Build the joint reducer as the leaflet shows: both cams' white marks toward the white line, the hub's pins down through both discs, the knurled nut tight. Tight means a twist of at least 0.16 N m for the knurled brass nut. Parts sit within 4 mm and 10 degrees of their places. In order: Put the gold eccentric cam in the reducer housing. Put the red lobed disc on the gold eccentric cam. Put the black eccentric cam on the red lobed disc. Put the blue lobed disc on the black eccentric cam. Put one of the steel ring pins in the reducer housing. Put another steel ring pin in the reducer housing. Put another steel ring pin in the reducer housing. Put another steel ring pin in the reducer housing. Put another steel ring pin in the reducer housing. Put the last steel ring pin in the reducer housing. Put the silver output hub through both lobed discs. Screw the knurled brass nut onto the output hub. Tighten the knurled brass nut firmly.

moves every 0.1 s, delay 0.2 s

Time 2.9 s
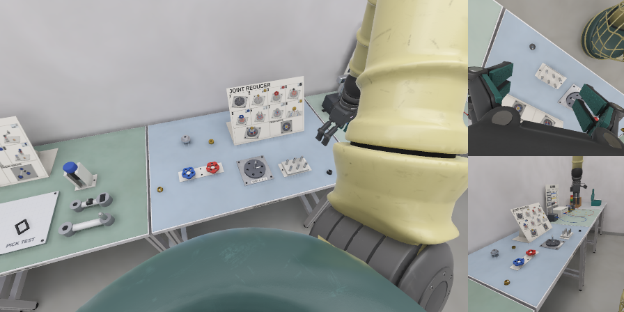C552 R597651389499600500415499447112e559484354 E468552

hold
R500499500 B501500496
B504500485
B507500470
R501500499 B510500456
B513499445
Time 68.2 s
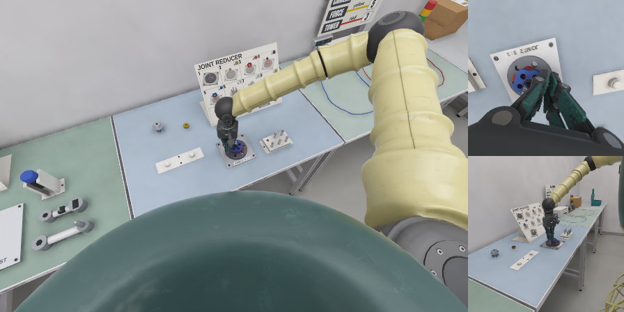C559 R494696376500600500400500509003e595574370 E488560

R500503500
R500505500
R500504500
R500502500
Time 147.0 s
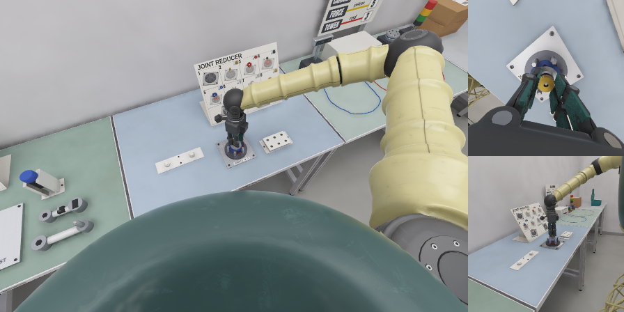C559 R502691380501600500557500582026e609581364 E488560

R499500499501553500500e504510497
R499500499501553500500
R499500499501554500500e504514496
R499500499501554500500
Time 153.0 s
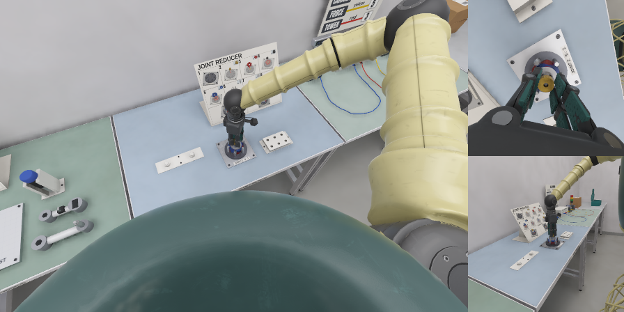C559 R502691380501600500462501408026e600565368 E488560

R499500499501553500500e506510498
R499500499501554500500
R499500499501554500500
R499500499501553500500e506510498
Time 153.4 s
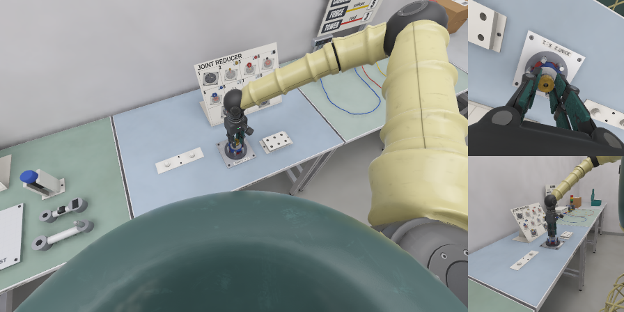C559 R502691380501600500410501457026e602568367 E488559

R499500499501553500500
R499500499501553500500
R499500499500554500500
R499500499500554501500
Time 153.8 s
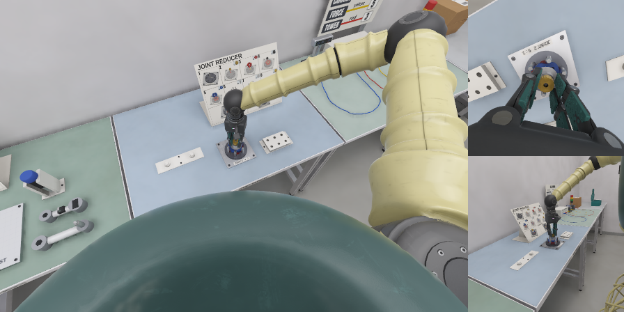C559 R502692380501600501406501534026e604572367 E488559

R499500499501553501500e508514496
R499500499501553500500
R500500499501553500500
R499500499501553500500e506511497
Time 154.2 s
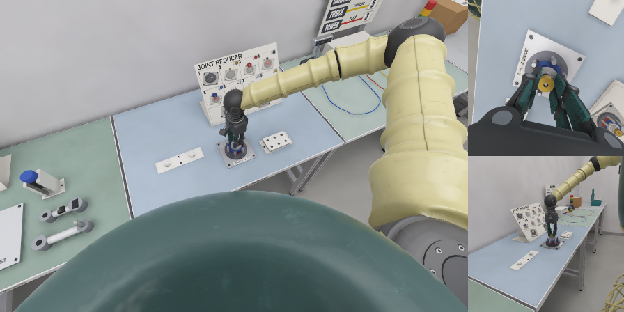C559 R502692380501600500458500591026e606576366 E488560

R499500499501553500500
R499500499501554500500
R499500499501554500500e507512496
R499500499502553500500
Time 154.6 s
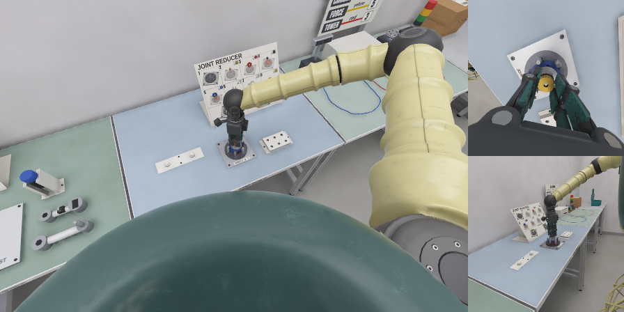C559 R502691380501600500534500594026e608580365 E488560

R499500498502553500500
R499500499501553500500e504511497
R499500499500553500500
R499500498501553500500
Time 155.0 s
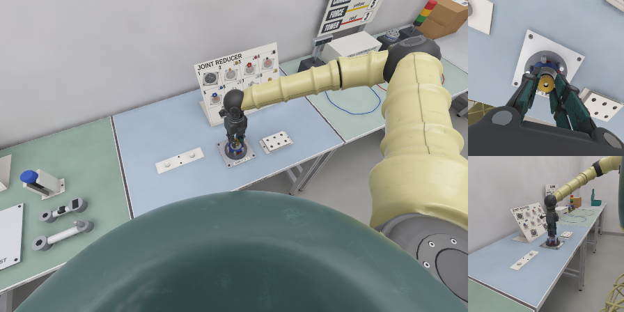C559 R502692380501600501591499542026e610585363 E488560

R499500498501554500500e504513496
R499500498500554500500
R499500499500553500500
R499500499501553500500e504512496
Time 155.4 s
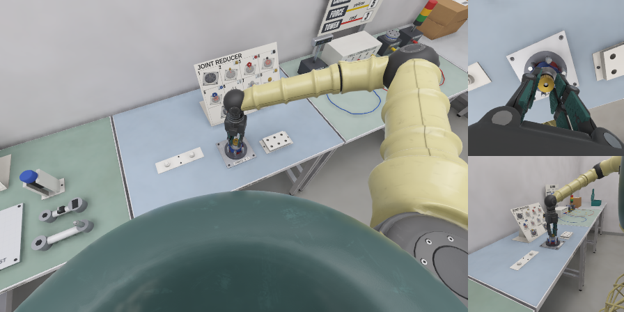C559 R502691380501600501594499466026e612589362 E488560

R499500499501553500500
R499500499500547501500
R499500499500527501500
R498500499500509500500
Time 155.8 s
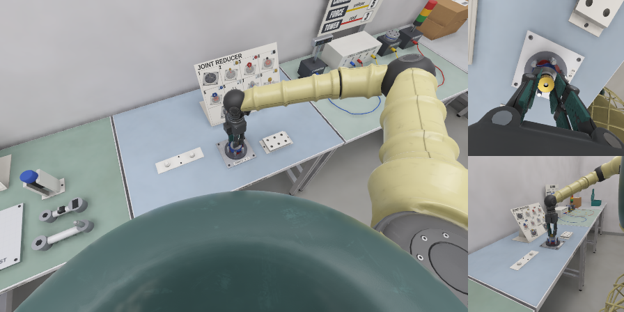C559 R503692380501600500543500409026e614594360 E488560

hold
hold
R499500500
hold
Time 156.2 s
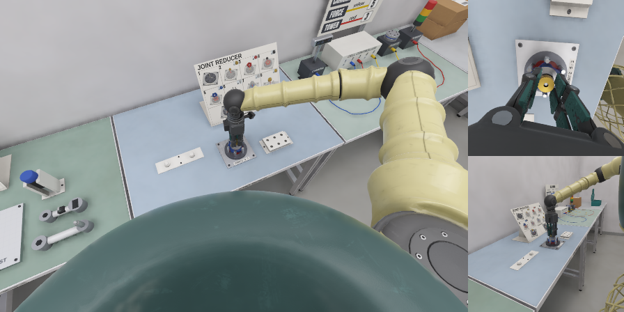C559 R502692380501600500520500402026e614595360 E488560

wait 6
R499500500500500500511
hold
hold
hold
R500499500500499500500
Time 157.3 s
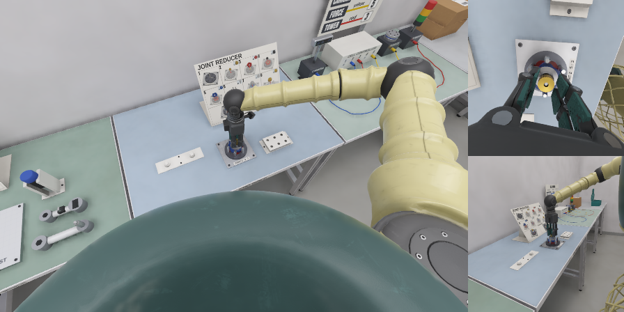C559 R502692380501600500520500402037e614595360 E488560

R500500499500483500500
R499500499500463500500
R499500499500451500500e498490503
R500500499499449500500
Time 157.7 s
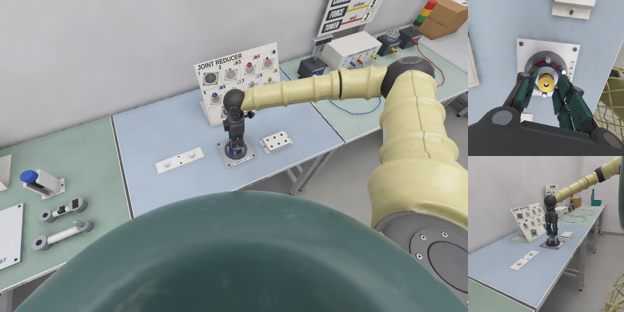C559 R502692380501600500529500404037e614595360 E488560

R500499499499449500500
R500499500499448500500e497491503
R500499500500448500500
R500500500500448500500
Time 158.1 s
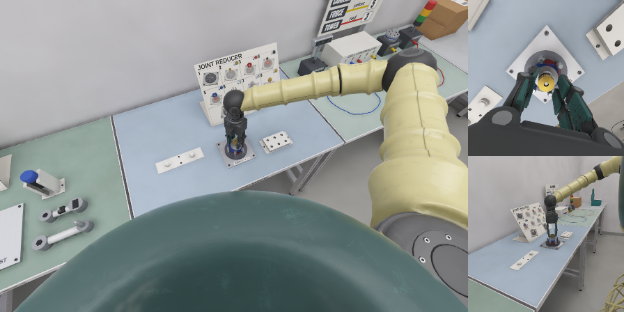C559 R502692380501600500586499449037e612590362 E488560

R499499500499448500500
R499500500499449500500e496490503
R499500500499449500500
R500500500499448500500e497493502
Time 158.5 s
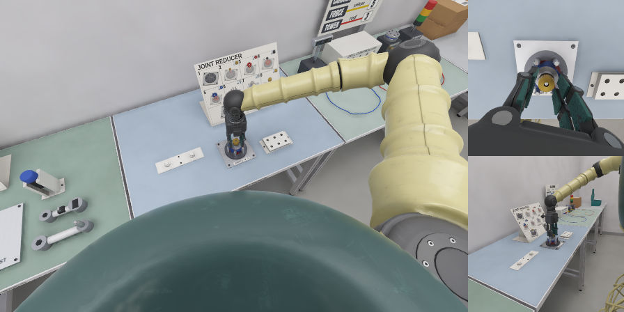C559 R502692380501600501597499524037e610585363 E488560

R500499500499448500500
R500500499499449500500
R499499500500449500500
R500499500500450500500e496492502
